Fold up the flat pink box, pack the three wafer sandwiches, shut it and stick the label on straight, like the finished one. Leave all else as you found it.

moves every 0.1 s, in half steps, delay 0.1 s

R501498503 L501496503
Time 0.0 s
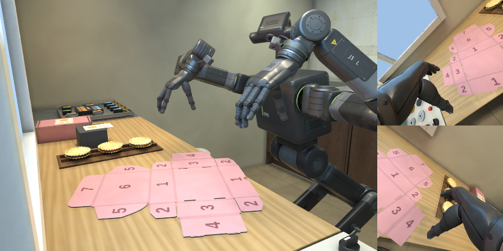C514 R491551516500600500406500467096t515488623i521606624m504606625r487607622l472604602e499520601 L543539420500600500594500533096t515512623i521394624m504394625r487393622l472396602e624541417

R503490503 L503490503
R505472504499500502500e511474500 L505472504499500502500e493492501
R505452504e516456503 L505454504e482484501
R505444504e518448503 L505446504e478476501
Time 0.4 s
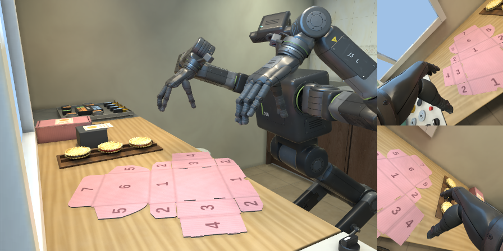C514 R491546517499600500406499467096t515488623i521606624m504606625r487607622l472604602e500515601 L543535420499600500594501533096t515512623i521394624m504394625r487393622l472396602e623540417

R503458503e514458502 L503458503e486478503
R499464502e514458502 L501460503e489472504
R497462501e514454502 L497458501e489468504
R497464501e513456501 L497462503e487472505
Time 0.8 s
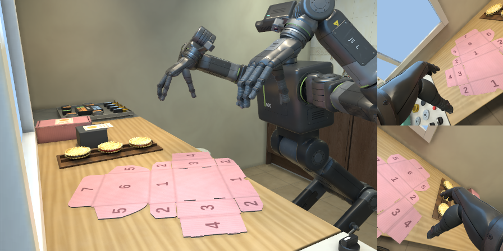C514 R491537517499600500406499467096t515488623i521606624m504606625r487607622l472604602e503506602 L544526421499600500594501533096t515512623i521394624m504394625r487393622l472396602e620534418

Re508468501 L497480503e496480505
R499494502501500498500 L497494501501500498500e497494503
hold
hold
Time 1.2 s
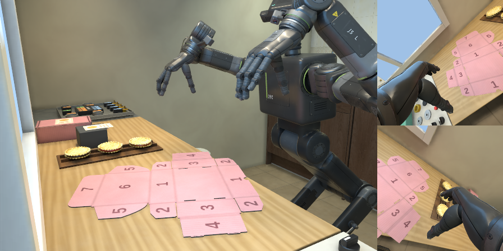C514 R491536516501600501406501467096t515488623i521606624m504606625r487607622l472604602e504502602 L543524420500600501594500533096t515512623i521394624m504394625r487393622l472396602e618532418

hold
hold
B499501501
L503496503 B496508504
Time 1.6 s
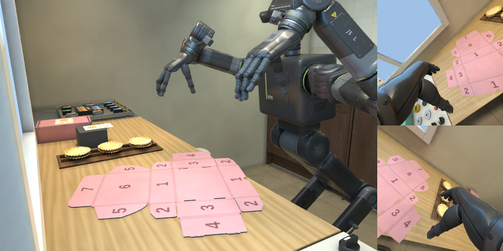C514 R491535516500600501406501467096t515488623i521606624m504606625r487607622l472604602e504502602 L543524420500600501594500533096t515512623i521394624m504394625r487393622l472396602e618532418

B491519510
B485533516
B479543522
B475551525
